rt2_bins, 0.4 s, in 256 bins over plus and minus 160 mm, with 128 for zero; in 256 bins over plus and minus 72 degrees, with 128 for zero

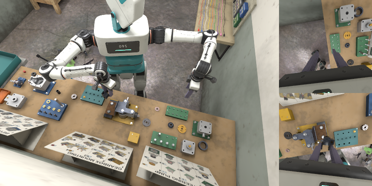R 359 -116 188, 0 -1 -100, -63 -78 0, 35. L 400 400 213, -1 0 -100, 94 -34 -1, 60. Base. Camera 853 30 1090, -47 6 -88, 8 100 2

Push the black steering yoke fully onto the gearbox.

0 90 194 127 128 128 147 255 128 128 128 128 128 128 136 128 128 128
